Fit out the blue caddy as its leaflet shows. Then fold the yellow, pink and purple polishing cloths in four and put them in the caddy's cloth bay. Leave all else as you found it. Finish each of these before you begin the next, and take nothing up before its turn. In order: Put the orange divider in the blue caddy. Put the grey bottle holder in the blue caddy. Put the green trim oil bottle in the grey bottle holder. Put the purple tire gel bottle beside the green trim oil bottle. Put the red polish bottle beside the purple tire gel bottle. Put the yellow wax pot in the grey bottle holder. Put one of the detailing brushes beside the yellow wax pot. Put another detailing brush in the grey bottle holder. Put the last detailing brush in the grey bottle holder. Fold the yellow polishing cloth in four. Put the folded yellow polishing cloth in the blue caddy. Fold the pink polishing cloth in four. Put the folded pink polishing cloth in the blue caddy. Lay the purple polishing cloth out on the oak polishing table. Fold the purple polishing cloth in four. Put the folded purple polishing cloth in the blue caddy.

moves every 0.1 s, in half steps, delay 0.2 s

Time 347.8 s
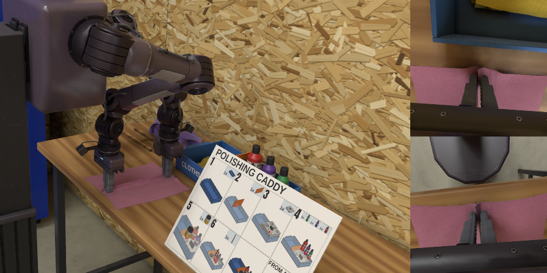C523 R439710626500600500440500580002e499604604 L482710659501600500560500420002e434596694

L497504500
R499504498
L497502500
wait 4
R499500498 L497500500
R499496498 L497496500
R500490500 L497490500
R500482500 L497482500501500502500
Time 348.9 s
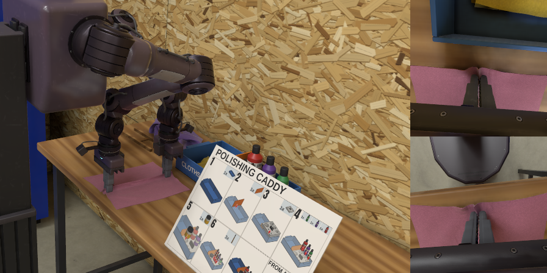C523 R439710626500600500440500580002e499604604 L482710659501600500560500420002e434596694

R497474503499500498500 L497474503
R497468505 L495468504
R496462508 L496462508
R495458509 L495458509498500501500
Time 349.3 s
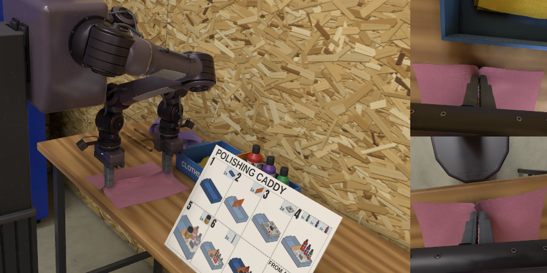C523 R439706627500600500440500580002e500602604 L482706660500600501560501420002e434594695

R495454512 L495452512
R494452515 L493450514
R493452516 L494452518
R491454518e495472512 L491454520
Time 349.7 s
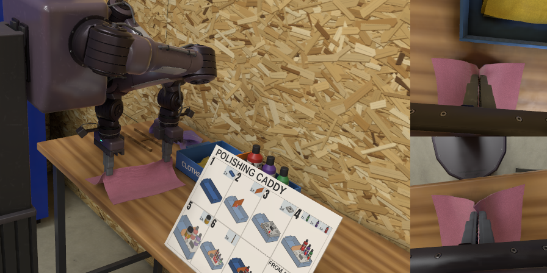C523 R438695631500600500440500580002e500596606 L481695663500600500560500420002e430586700

R487456521e488460520 L487456521
R485460526e484452524 L485460526
R480464529e479464522 L483464530
R480466532e483478517 L480466532
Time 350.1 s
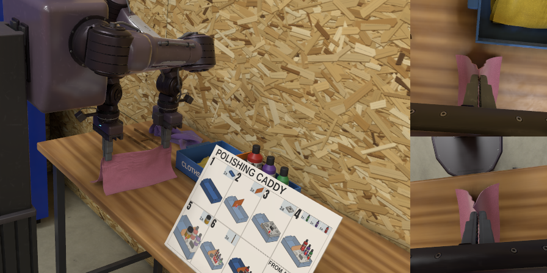C523 R436685636500600500440501580002e497588610 L478685668500600500560500420002e425580704

R480472532e480486517 L478470533
R478476533 L477476532
R479480531 L479480531
R477484529 L477486529
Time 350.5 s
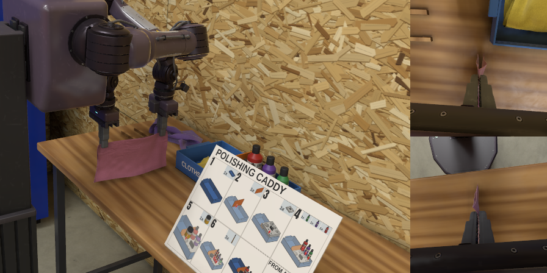C523 R431679644500600499440501580002e492584615 L474679676500600500560500420002e418575709

R477490529 L477490529
R479496528 L479494528
R484498518 L481498524
R491498510 L483500517
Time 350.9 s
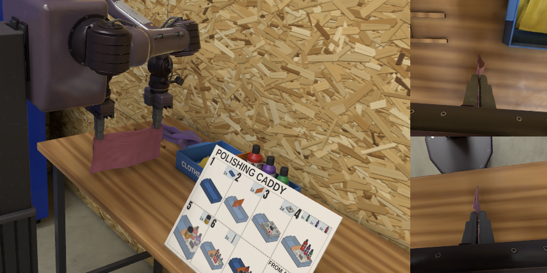C523 R426676651500600499440501580002e486583619 L469676684500600500560500420002e411574712

L491500508
R500500497
hold
hold
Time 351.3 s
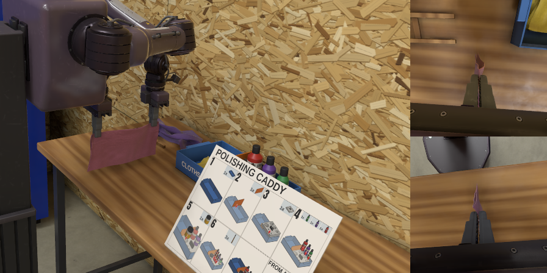C523 R425676653500600500440501580002e485583619 L467677686499600500560500420002e408573713

hold
hold
hold
R499500496
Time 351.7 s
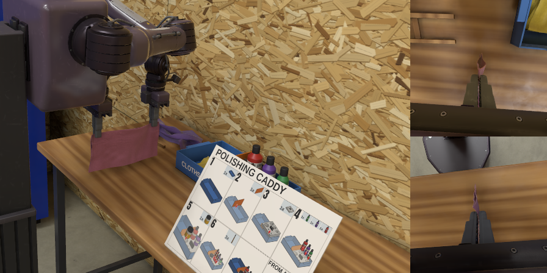C523 R425677653500600500440501580002e485583619 L467677686499600500560500420002e408573713

hold
hold
hold
hold
